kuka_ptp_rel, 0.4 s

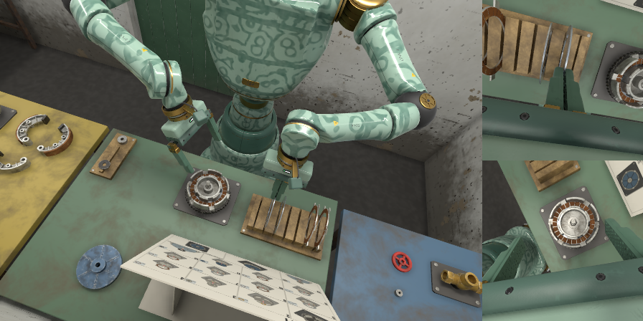R joints 95 32 -97 100 -105 64 -26, 496 -34 191, 12 46 -88, 97 -25 0, 110. L joints 77 40 -79 103 94 -102 -87, 521 177 140, 26 -1 -96, 0 -100 1, 2. Torso joints 359. Base. Camera 884 122 807, -54 -8 -84, -29 95 10

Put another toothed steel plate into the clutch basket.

R: PTP_REL {A1 -0.01, A2 -0.02, A3 0.01, A4 -0.06, A5 0.03, A6 0.01, A7 -0.06}
L: PTP_REL {A1 -1.51, A2 0.91, A3 1.82, A4 12.90, A5 -13.44, A6 4.66, A7 24.28}
L: GRIP(0.0)
